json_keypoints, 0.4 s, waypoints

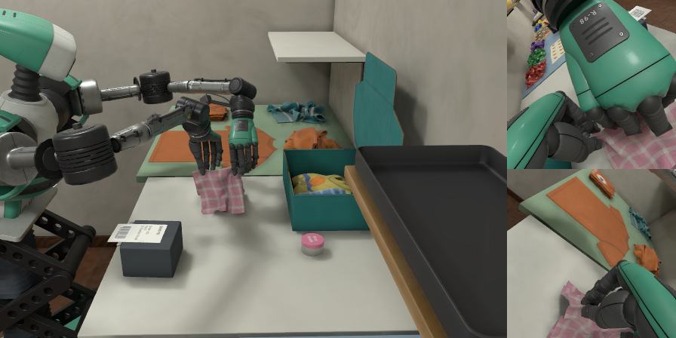R 514 28 912, 7 0 -100, 11 99 1, 0, tips 14 39 125, 21 51 126, 6 51 126, -13 48 122, -27 49 109. L 607 17 912, 0 -1 -100, 4 100 -1, 0, tips 14 -38 125, 21 -51 126, 1 -50 126, -13 -47 122, -28 -49 109. Base. Camera 597 -1155 1418, 4 92 -40, 100 -5 0
{"right": {"points": [506.0, 28.5, 1031.7, 512.8, 18.5, 911.9, 515.1, 38.4, 912.0], "thumb": [13.9, 39.0, 125.5], "index": [20.8, 50.6, 125.7], "middle": [5.9, 51.4, 125.6], "ring": [-12.6, 48.0, 122.3], "little": [-27.1, 48.8, 109.3]}, "left": {"points": [607.5, 17.2, 1031.8, 607.6, 26.6, 911.7, 606.7, 6.6, 911.9], "thumb": [14.0, -37.5, 125.1], "index": [21.0, -51.2, 125.9], "middle": [1.4, -50.5, 125.9], "ring": [-12.7, -46.7, 121.5], "little": [-28.0, -48.9, 109.2]}, "base": [0.0, 0.0, 0.000]}

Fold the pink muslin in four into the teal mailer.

{"right": {"points": [505.2, 20.1, 1062.5, 511.1, 10.0, 942.7, 513.7, 29.8, 942.8], "thumb": [20.5, 81.6, 102.0], "index": [18.8, 27.4, 114.7], "middle": [5.2, 40.4, 119.9], "ring": [-12.5, 48.0, 121.7], "little": [-27.5, 49.5, 109.3]}, "left": {"points": [609.2, 13.3, 1062.8, 609.5, 22.7, 942.8, 608.2, 2.8, 942.9], "thumb": [20.7, -79.7, 102.0], "index": [18.6, -26.8, 114.0], "middle": [5.0, -38.6, 119.2], "ring": [-12.7, -47.5, 121.5], "little": [-27.9, -48.9, 109.2]}, "base": [0.4, -0.3, 0.000]}
